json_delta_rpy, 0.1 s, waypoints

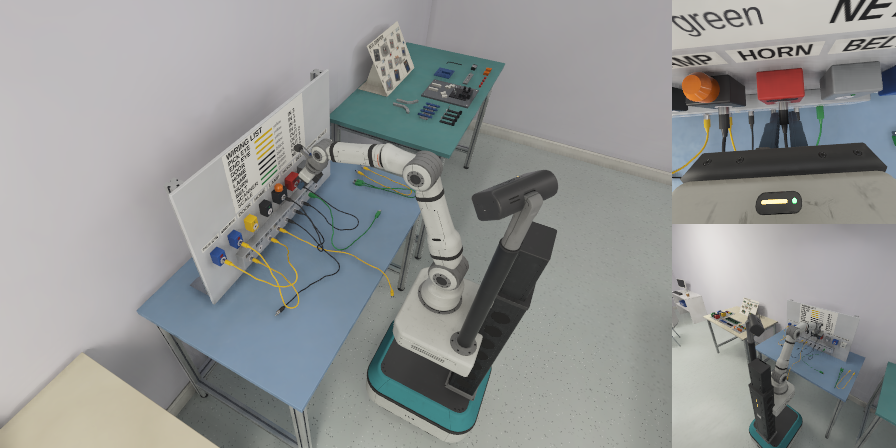R 688 -41 214, 47 0 -88, 1 -100 0, 13. Base. Camera -20 948 1254, 34 -60 -72, -87 -49 0

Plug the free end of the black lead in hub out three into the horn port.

{"arm": {"position": {"x": -0.7, "y": -0.4, "z": 0.0}, "rotation": {"roll": -0.1, "pitch": 0.2, "yaw": -0.2}, "grip": 0.25}, "base": {"forward": -0.4, "left": -0.1, "turn_left": 0.0}}
